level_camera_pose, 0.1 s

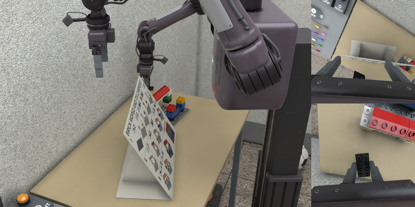R -52 813 1638, 0 100 0, -15 0 -99, 31. L -171 456 1071, 0 100 0, 1 0 100, 110. Base. Camera 902, -1 48 87, 100 1 0
R487703660500600500485500401031 L457614518500600500501500600110 B500500500

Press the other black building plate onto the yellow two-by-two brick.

R493693656500600500479500402000
